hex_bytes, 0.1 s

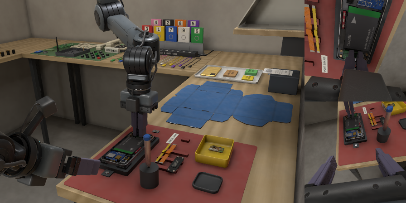R -166 323 494, 36 57 73, 90 1 -44, 90. L -46 390 744, -3 100 -1, -89 -2 45, 8. Base. Camera 426, -1 37 93, 100 2 0

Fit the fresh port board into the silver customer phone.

8008008008008008000BC8017FB806800800800FFF800800800
